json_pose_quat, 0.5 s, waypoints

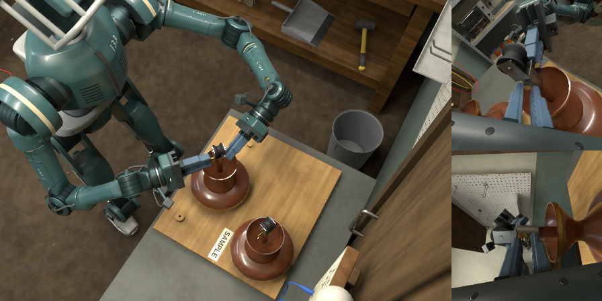R 486 -25 217, 58 82 0, 16 -11 -98, 15. L 526 27 218, -15 -90 -40, -58 41 -71, 12. Camera 856 -452 1365, -27 37 -89, 82 57 0
{"right": {"position": [0.486, -0.025, 0.217], "rotation": [0.650, -0.690, 0.147, -0.281], "gripper": 0.015}, "left": {"position": [0.526, 0.027, 0.218], "rotation": [0.225, 0.219, -0.809, 0.498], "gripper": 0.012}}

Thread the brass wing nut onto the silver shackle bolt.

{"right": {"position": [0.486, -0.024, 0.217], "rotation": [0.698, -0.507, 0.493, 0.113]}, "left": {"position": [0.525, 0.027, 0.218], "rotation": [0.225, 0.219, -0.808, 0.498], "gripper": 0.000}}
